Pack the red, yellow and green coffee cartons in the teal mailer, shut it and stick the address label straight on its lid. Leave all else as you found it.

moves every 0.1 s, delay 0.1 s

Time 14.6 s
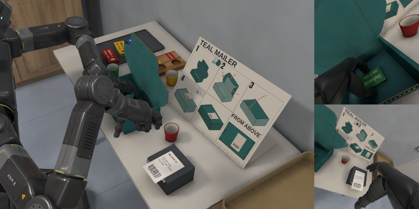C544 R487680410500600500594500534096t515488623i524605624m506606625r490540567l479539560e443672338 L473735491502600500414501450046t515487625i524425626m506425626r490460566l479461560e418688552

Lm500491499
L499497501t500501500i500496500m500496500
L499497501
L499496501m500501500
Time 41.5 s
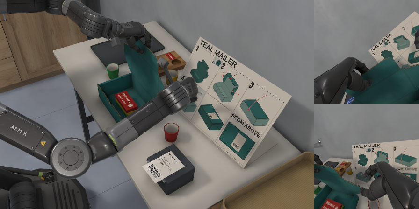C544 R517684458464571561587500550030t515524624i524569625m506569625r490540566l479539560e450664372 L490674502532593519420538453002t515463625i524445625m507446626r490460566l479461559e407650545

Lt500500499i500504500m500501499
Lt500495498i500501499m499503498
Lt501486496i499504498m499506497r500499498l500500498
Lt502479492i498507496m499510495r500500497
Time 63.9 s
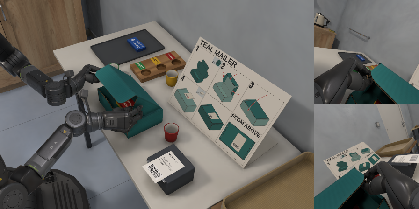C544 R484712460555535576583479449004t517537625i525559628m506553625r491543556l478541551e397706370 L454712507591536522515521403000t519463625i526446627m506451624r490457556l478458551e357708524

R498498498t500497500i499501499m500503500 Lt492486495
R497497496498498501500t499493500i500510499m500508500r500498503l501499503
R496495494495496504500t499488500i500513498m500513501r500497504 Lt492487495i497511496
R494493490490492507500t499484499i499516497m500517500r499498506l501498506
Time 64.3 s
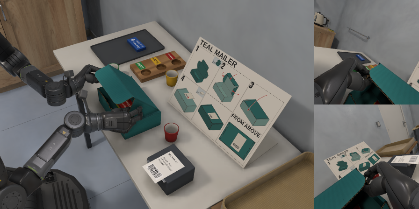C544 R483711459554537576584479450015t517532625i524565627m506559625r491541558l478541552e397706369 L454712507591536521514520403000t518462625i525446627m506450625r490457556l478458551e357708524

R492490485486488510500t499483499i499513498m500518500
R494485481482483511500t499485500i500511500m500516500r500499503l500500503 Lm501500500
R500478478479480510500r500500502l500500502
R508471476476477508500r500500502 Lm500499500
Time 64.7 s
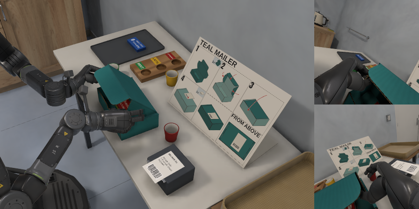C544 R480706452531560573595483474056t515511625i524583625m506582625r490539564l478539558e412690351 L454712507591535520514521403000t517462625i525446627m507450625r490457556l478458551e357707525

R514467477475477506500l500500502
R513466486475477504500r500500502
R509467503475478501500r500501501 Lt494488496
R504468518473479499500l501500500
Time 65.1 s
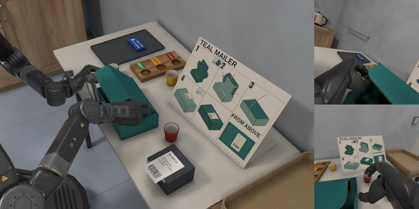C544 R484697445510581558599485504058t515510625i524583625m506583625r490540566l478539559e426671342 L454712507591535520514521403000t517462625i525446627m506449625r490457556l478458551e357707525

R502470526472480499500e545478535 Lt494489496m500504498
R496474533474480498500
R488481540477479497500
R477489548482479497500
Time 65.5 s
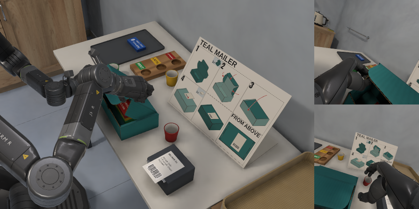C544 R482686456500597525592490539058t515510625i524583625m506583625r490540566l479539559e445660359 L454712507591535520514521403000t517463625i525446627m506451624r490457556l478458551e357707525

R469496554487479496500
R463500557491480496500
R462502558493480497500e515501555
R463503556493481497500e513497554
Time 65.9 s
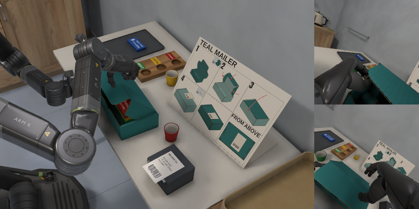C544 R471686474500599512579493561058t515510625i524583625m506583625r490540566l479539559e452661374 L454712507591536520514521403000t517463625i525446627m506451624r490457556l478458551e357707525

R466505551493483497500
R473509540495487498500
R482515527497491499500
R491520514
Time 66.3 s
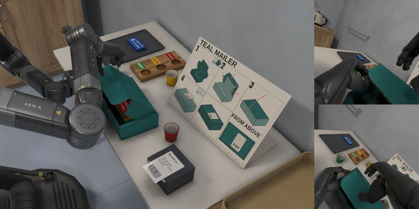C544 R459688492502600503564496577058t515510625i524583625m506583625r490540566l479539559e455660394 L454712507591535520513520403000t517463625i525447627m506451624r490457556l478458551e357707525

R496523505500498500500
R499517501
R500510500 Lt494487495m500501499
hold
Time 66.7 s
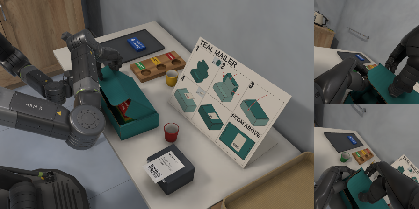C544 R457696494502600503562497579059t515510625i524584625m506583625r490540566l479539559e454664397 L454712507591536520513520403000t516463625i525447627m506451624r490457556l478458551e357707525

hold
hold
Rt500501500
Ri500499501
hold
Rt500501499i500498500
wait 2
Ri500498500 Lt497493498i499505498m499500500
L499499500t500499500i500499500m500500501
Rt500501501 Lt500501500m500499500
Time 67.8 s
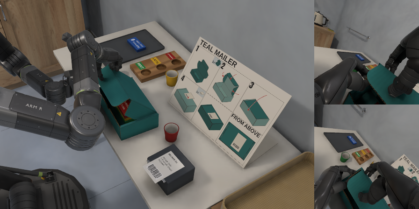C544 R457696494502600503562497578058t515510624i524584625m506583625r490540566l479539559e453665397 L454712507591536520514520403000t516463625i525447626m506451624r490457556l478458551e357707525

L498498500t500501500i500498500m501498500
Ri500497500 L497498499t499502500i500498500m500497500
L494497499t499502500i500497500m500497500
L492496499500504504500t499508499i499490500m500490500r500501504l500501503
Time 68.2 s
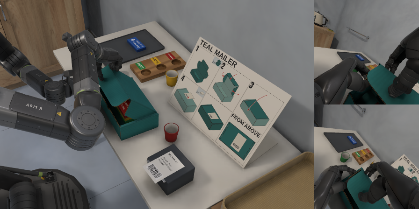C544 R457696494502600503562497578058t515510625i524584625m506583625r490540566l479539559e453665397 L453712507591536520513521403005t517466625i525444627m507448624r490457556l478458551e356708525

L490494500499508508500t499511499i500485500m500485501r500501503
L486492500498514513500i499489499m500486501r500502506l501502506
L482491501497519517500t499504500i499495499r500501504l501501503e483487536
Rt499500500 L483492503497525519500t499500500l500500503e483480547
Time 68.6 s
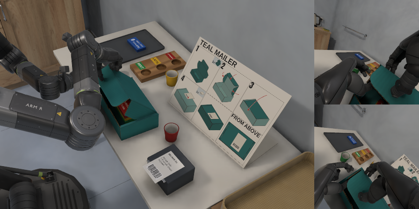C544 R457696494502600503562497578058t515510625i524583625m506583625r490540566l479539559e453665397 L450710506589544511502520402028t515476624i524431626m507434625r490459560l478460555e353706530

L487494505497529519500t500499500r500500502l500500502e485471555
L493498507497533518500r500500502e486462560
L497501509496534517500r500500502e488453561
L500503510495535516500r500500502l501500501e491445559
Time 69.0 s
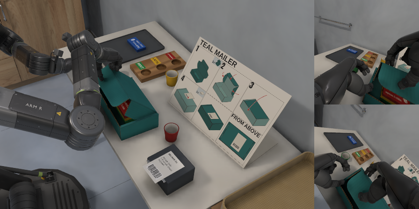C544 R457696494502600503562497578058t515510625i524583625m506583625r490540566l479539559e453664397 L444709507570567474456510411030t515476624i524430626m507431625r490459564l478460558e345692556

Rt500500499 L500503510495535515500
L501503510496533514500
L502504508496530513500r500500501l500501501
Ri499499500 L505508502496523510500
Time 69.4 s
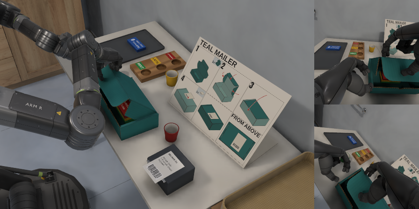C544 R457697494502600503562497578058t515510624i524582625m506583625r490540566l479539559e453664397 L442711509541575448425495435030t515476624i524430626m507431625r490459565l479460559e344676569

L507513496497515507500
L507518490499508504500
Rt501501501i501500500 L506520489
L503519492
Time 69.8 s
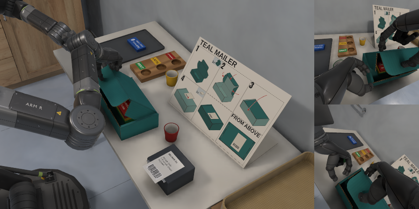C544 R457697494502600503562497578058t514510624i523582625m506583625r490540566l479539559e453664397 L444717507519576437412484455030t515476624i524430626m507431625r490459566l478461560e349671572

L501517495
Rt501501500 L499510498
L498509498
hold
